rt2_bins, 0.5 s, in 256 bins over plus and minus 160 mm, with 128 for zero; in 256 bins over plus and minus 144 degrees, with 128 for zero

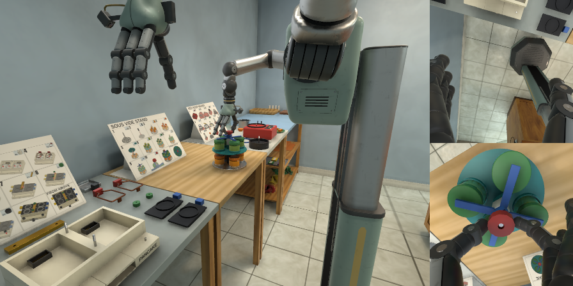R 415 -345 195, 1 0 -100, 51 86 1, 31, tips 0 -25 144, 23 86 142, 0 23 146, -23 85 142. L 367 423 461, 0 0 -100, 0 -100 0, 126, tips 0 76 145, 23 -74 147, 0 -74 147, -23 -74 147. Base. Camera 116 821 466, 30 -92 -27, -95 -30 -2

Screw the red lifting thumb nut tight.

0 128 127 128 128 128 73 223 128 128 128 128 123 130 128 128 128 128 128 128 128 128 128 128 128 128 0 128 128 128 128 128 128 128 128 128 128 128 128 128 128 128
